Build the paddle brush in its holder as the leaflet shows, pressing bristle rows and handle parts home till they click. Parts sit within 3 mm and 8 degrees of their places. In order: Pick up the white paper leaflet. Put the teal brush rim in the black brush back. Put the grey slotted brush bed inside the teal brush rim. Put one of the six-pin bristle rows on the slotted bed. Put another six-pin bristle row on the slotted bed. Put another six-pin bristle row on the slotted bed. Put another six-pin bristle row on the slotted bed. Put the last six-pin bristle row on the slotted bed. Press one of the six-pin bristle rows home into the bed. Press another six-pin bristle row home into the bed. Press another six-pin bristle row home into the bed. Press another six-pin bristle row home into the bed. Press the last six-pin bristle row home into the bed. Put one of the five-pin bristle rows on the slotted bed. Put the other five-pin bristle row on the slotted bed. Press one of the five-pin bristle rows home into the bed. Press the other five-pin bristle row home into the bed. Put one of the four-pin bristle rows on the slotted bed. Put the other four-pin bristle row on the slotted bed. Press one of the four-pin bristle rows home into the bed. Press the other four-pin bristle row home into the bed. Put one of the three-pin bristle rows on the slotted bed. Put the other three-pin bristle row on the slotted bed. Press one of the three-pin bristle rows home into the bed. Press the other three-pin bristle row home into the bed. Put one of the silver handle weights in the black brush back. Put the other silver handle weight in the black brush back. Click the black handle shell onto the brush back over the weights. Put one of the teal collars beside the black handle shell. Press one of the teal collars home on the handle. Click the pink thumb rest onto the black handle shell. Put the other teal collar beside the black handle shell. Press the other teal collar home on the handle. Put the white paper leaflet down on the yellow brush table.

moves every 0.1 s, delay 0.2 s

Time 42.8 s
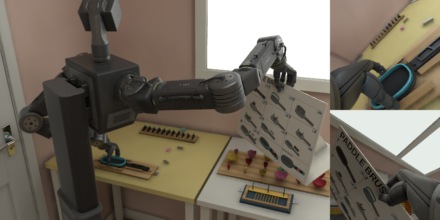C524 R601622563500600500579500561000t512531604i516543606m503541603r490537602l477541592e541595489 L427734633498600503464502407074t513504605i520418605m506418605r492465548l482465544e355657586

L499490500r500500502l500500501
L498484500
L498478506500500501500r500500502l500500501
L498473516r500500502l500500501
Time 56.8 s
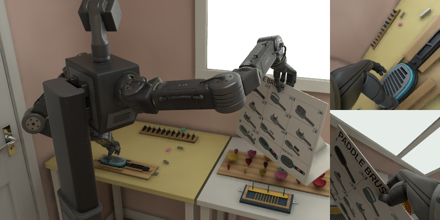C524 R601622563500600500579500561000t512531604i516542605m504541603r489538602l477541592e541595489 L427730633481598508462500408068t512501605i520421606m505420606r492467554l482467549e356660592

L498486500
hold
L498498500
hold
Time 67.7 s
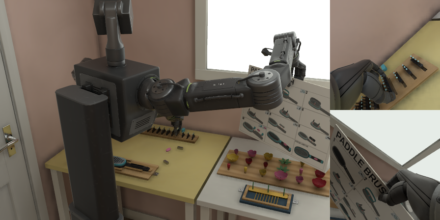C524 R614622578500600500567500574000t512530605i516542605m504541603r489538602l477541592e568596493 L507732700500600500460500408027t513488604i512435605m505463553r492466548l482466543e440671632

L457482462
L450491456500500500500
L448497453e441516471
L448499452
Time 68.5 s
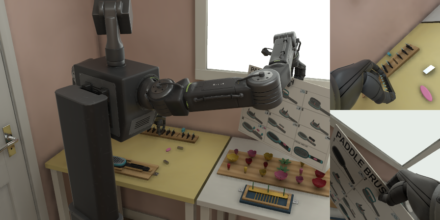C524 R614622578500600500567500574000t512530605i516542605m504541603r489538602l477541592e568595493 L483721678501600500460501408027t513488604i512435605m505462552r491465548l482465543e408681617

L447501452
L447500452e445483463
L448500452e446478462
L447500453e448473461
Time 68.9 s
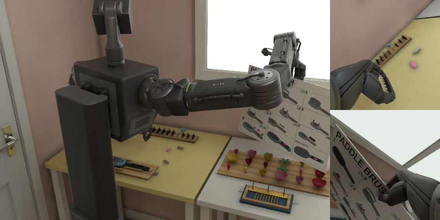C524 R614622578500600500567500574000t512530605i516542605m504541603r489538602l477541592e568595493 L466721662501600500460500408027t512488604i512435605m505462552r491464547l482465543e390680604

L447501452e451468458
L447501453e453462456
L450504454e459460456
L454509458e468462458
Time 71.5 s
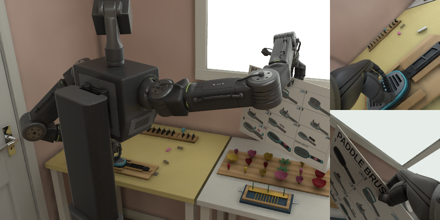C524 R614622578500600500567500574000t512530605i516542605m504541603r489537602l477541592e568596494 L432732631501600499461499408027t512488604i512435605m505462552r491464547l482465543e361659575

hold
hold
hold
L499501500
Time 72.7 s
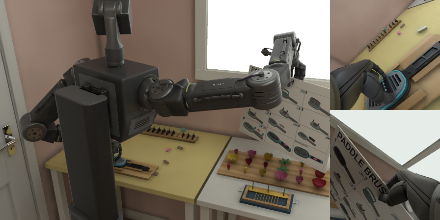C524 R614622578500600500567500574000t512530605i516542605m504541603r489537602l477541592e568596494 L432732631501600499461500408029t512490604i512434605m505462552r491464547l482465543e361660575

Lt501505500i500493500m500501502r500501501l500501501
Li500492500m500501505r500502503l500500502
Lt501502500i501491500m500502506r500501505l500502504
Li501498500m500501506l500501502
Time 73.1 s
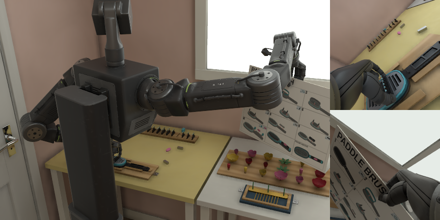C524 R614622578500600500567500574000t512530605i516542605m504541603r489537602l477541592e568596494 L432732631501600499461500408033t512493604i512433605m505462553r491465547l482465543e361660575

L499499500t500499500m500500505r500500502l501502503
L499496499i500502500r500500502l501501503
L499492499
L498487499m500500501r500500502
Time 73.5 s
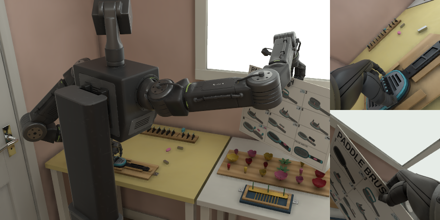C524 R614622578500600500567500574000t512530605i516542605m504541603r489537602l477541592e568596494 L432732631501600499461499408037t513495604i513426605m505464560r492466552l482467547e361660575

L500483501t500501500i500499500r500500502l500500501
L506481509
L514481519
L525486532
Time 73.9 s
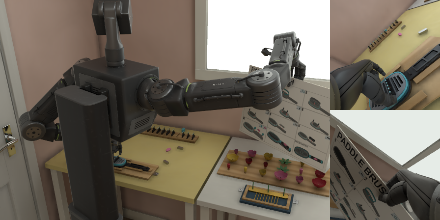C524 R614622578500600500567500574000t512530605i516542605m504541603r489537602l477541592e568596494 L432729631501600499461500408036t512495604i513427605m505464562r492466554l482468549e360659575

L534492542
L539497549
L542498552
L542498552e541528549
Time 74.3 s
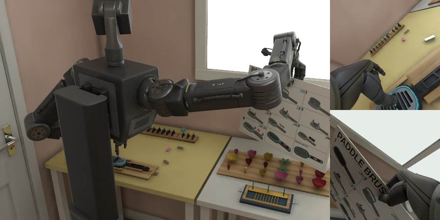C524 R614622578500600500567500574000t512530605i516542605m504541603r489537602l477541592e568596494 L439724640501600499461499408038t512495604i513426605m505464562r492466555l482468550e364664584

L542498552501500500500e543523548
L542498552
L542498553
L542499552
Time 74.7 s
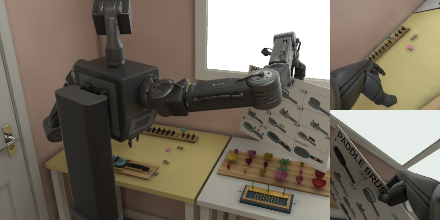C524 R614622578501600500567500574000t512530605i516542605m504541603r489537602l477541592e568596494 L453724657500600499461499408038t512495604i513426605m505464562r492466555l482468550e377674599

L542499552
L542499552
L542498552
L542498552
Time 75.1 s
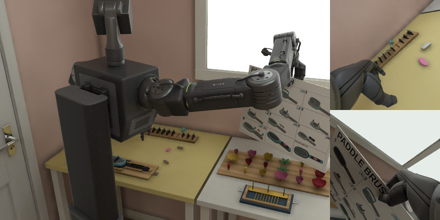C524 R614622578501600500567500574000t512530605i516542605m504541603r489537602l477541592e568596493 L467724674500600499461499408038t512495604i513426605m505464562r492466555l482468550e393679613

L542499551
L542499551
L539501548501500500500
L530509537
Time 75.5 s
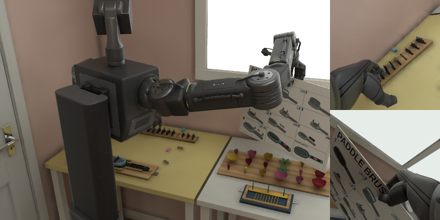C524 R614622578501600500567500574000t512530605i516542605m504541603r489537602l477541592e568596493 L481724692500600499461499408038t512495604i513426605m505464562r492466555l482468550e410678625

L520516524
L509515511
hold
hold
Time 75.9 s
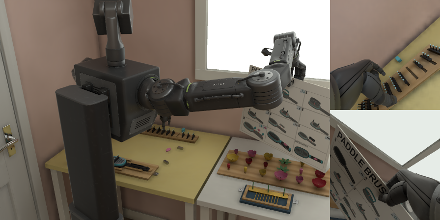C524 R614622578500600500567500574000t512530605i516542605m504541603r489537602l477541592e568596493 L492726705499600499461499408038t512495604i513426605m505464562r492466555l482468550e427672634

hold
hold
hold
hold
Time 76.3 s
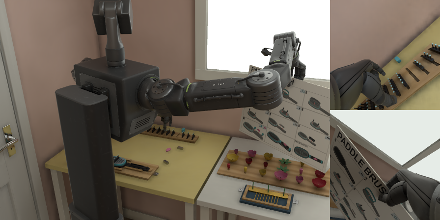C524 R614622578500600500567500574000t512530605i516542605m504541603r489537602l477541592e568596493 L493728706500600500461500408038t512495604i513426605m505464562r492466555l482468550e429672634

hold
hold
L499507500
L499514500501501499500
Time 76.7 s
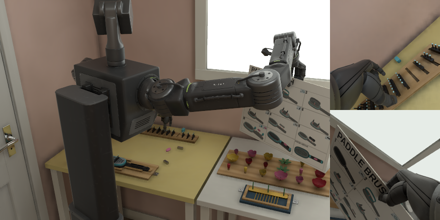C524 R614622578500600500567500574000t512530605i516542605m504541603r489537602l477541592e568596493 L493728706500600500461500408038t512495604i513426605m505464562r492466555l482468550e429672634

L500520500
L499521499
L499515499
hold
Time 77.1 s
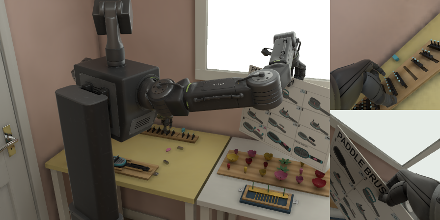C524 R614622578500600500567500574000t512530605i516542605m504541603r489537602l477541592e568596493 L493733706500600500461500408038t512495604i513426605m505464562r492466555l482468550e430672634

hold
Lt500497500i500503500
Lt500491500i500509500
Lt500488500i500512500
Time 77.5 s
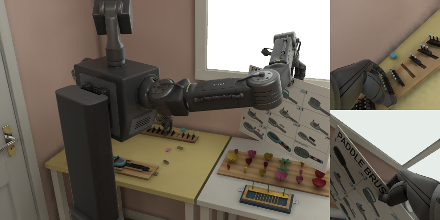C524 R614622578500600500567500574000t512530605i516542605m504541603r489537602l477541592e568596493 L493736706501600501461501408038t512495604i513426605m505464562r492466555l482468550e432672634

Lt500496500i500504500
Lt501492499i501508499m500500498r500500499l500499499
Lt501486498i501513498m500500497r500500498l501500498
Li501514498l501500498
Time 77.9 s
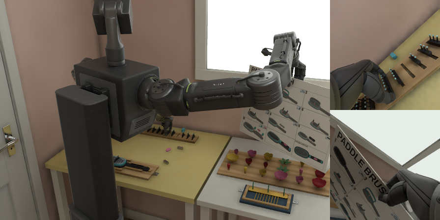C524 R614622578500600500567500574000t512530605i516542605m504541603r489537602l477541592e568596493 L493736706501600501461501408028t512489605i513433605m505464562r492466555l482468550e432672634

Lt501484498i501516498m500500497r500500498l501500498
Lr500500498l501500498
Lm500500497r500500498
Lr500500498l500500498
hold
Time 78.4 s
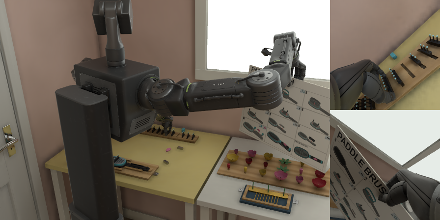C524 R614622578500600500567500574000t512530605i516542605m504541603r489537602l477541592e568596493 L493736706500600500461501408026t512488605i512434605m505464558r492466552l483467547e432672634

Rt500516494r501498499 Lm500500498r500500498l500500498
L498498500
L498495500t501484497m500500498r500499498l500499499
L498490500
L499485500
L497476497i502516497m500499499r500499499l500499499
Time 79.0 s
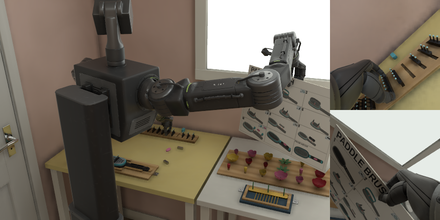C524 R614622578500600500567500574000t512530605i516542605m504541603r490538602l477541592e568596493 L493736706500600500461501408026t513488605i512434606m505463554r492466549l482467544e431672634

L493465493
L483462482e468507495
L470470468e454512486
L459482455e444514477
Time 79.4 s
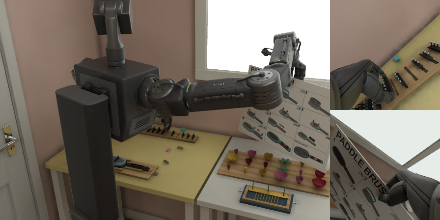C524 R614622578500600500567500574000t512530605i516542605m504541603r490538602l477541592e568596493 L493729706501600501461501408027t513488604i512434605m505463553r492465548l482466543e428673633

L453492447499500500500e440514469
L450498444e440510466
L449500444
L450501443
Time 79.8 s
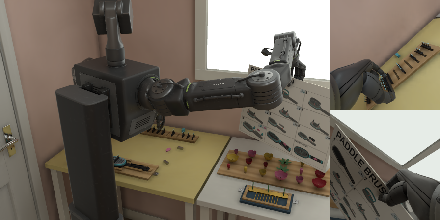C524 R614622578500600500567500574000t512530605i516542605m504541603r490538602l477541592e568596493 L482721694501600501461501408027t513488604i512434605m505463553r492464548l482465543e411677627

L450501443
L450501444
L449501443
L449501444
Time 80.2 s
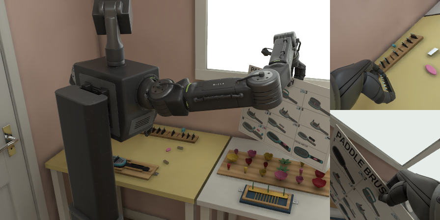C524 R614622578500600500567500574000t512530605i516542605m504541603r490538602l477541592e568596493 L466721675501600501461501408027t513488604i512434605m505463553r492464548l482465543e391678614

L450501443e449474455
L450501444e452469453
L450501443e455464451
L451503445499499500500t500484497r499499499l500499500e461462449
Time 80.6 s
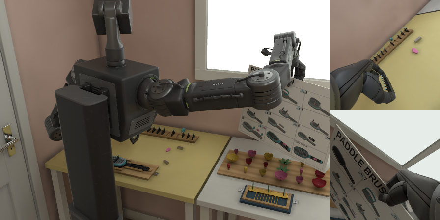C524 R614622578500600500567500574000t512530605i516542605m504541603r490538602l477541592e568596493 L450721657501600501461501408027t513488604i512434605m505463553r492464548l482465543e374672599

L453508448e469462449
L462515458e480470457
L475522472
L487522486
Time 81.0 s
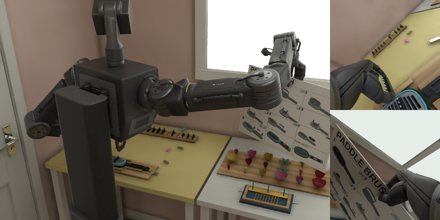C524 R614622578500600500567500574000t512530605i516542605m504541603r490538602l477541592e568596494 L435722639501600500461501408027t512488604i512434605m505463553r491464547l482465543e360660582

hold
L497507498
hold
hold
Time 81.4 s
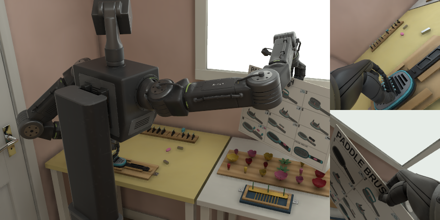C524 R614622578500600500567500574000t512530605i516542605m504541603r490538602l477541592e568595494 L429728632501600500462500408027t512488604i512434605m505463553r491464547l482465543e359657575

hold
hold
hold
hold
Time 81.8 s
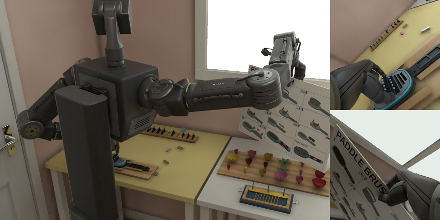C524 R614622578500600500567500574000t512530605i516542605m504541603r490538602l477541592e568595494 L429729632501600500462500408027t512488604i512434605m505463553r491464547l482465543e359657574

hold
L499501500501500500500
L500502499
Rt500515494r501496498 L500504499502500500500
